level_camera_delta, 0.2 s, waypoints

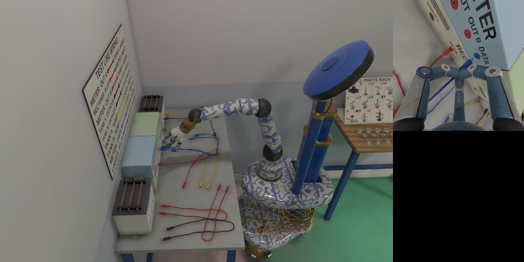R -187 998 1106, -63 78 -4, -43 -31 85, 0, tips 0 -7 133, 6 4 131, -7 7 134. Base. Camera 1134, -2 63 78, 100 3 0

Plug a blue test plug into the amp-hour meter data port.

R492498500500503500499t500509494i493495495m510491491 B500500500
